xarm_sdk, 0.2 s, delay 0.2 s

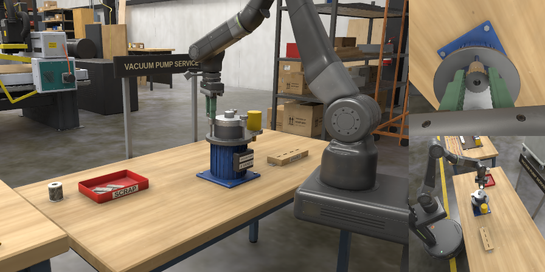R 570 -128 250, 1 0 -100, 77 -64 0, 28. Base. Camera -97 1036 514, 50 -83 -25, -86 -51 0
arm.set_servo_cartesian([570.2, -127.6, 250.1, 179.9, -0.3, 50.2])
arm.set_gripper_position(217)
base.move(0.0, 0.0, 0.0)

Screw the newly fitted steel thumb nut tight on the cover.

arm.set_servo_cartesian([568.4, -128.2, 250.3, 180.1, -0.1, -1.2])
arm.set_gripper_position(144)
base.move(-0.1, -0.2, 0.0)
